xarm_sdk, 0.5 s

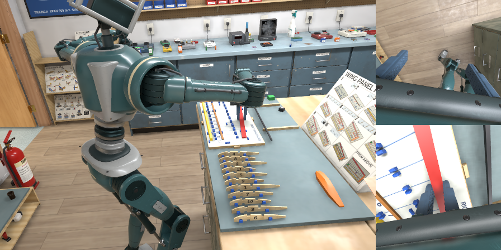R 521 -209 40, 0 -1 -100, 66 -75 1, 19. L 332 445 193, 0 1 -100, 40 -92 -1, 110. Base. Camera -388 -870 637, 57 66 -49, 73 -68 -6
right.set_servo_cartesian([520.8, -209.4, 39.7, 179.5, 0.7, 41.3])
right.set_gripper_position(143)
left.set_servo_cartesian([332.4, 445.3, 193.1, -179.6, -0.3, 23.4])
left.set_gripper_position(850)
base.move(0.0, 0.0, 0.0)

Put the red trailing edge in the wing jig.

right.set_servo_cartesian([520.7, -209.4, 38.7, 179.3, 0.3, 41.2])
right.set_gripper_position(236)
left.set_servo_cartesian([332.5, 445.3, 193.1, -179.6, -0.2, 23.4])
base.move(-0.1, 0.1, 0.0)
